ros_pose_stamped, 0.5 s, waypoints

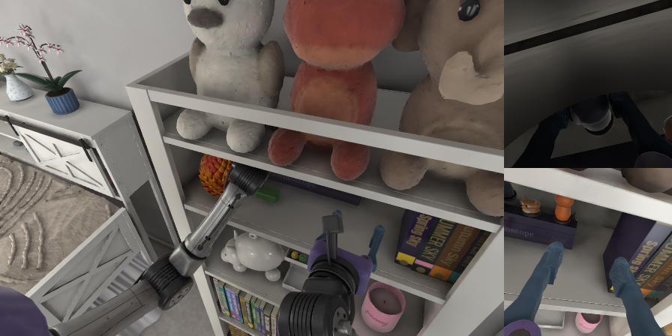R 504 -150 145, 98 -6 -21, -7 -100 0, 58. L 765 77 145, 100 -7 1, -7 -100 1, 38. Camera 138 -162 568, 67 39 -64, 46 -89 -7
right_pose: {position: {x: 0.5044, y: -0.1496, z: 0.1447}, orientation: {x: 0.776, y: -0.026, z: 0.630, w: 0.020}}
right_gripper: {position: 0.0580}
left_pose: {position: {x: 0.7651, y: 0.0771, z: 0.1453}, orientation: {x: 0.702, y: -0.023, z: 0.711, w: 0.029}}
left_gripper: {position: 0.0384}

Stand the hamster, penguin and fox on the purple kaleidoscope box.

right_pose: {position: {x: 0.5041, y: -0.1497, z: 0.1448}, orientation: {x: 0.776, y: -0.026, z: 0.630, w: 0.020}}
left_pose: {position: {x: 0.7040, y: 0.0806, z: 0.1510}, orientation: {x: 0.711, y: -0.026, z: 0.702, w: 0.027}}
left_gripper: {position: 0.0286}
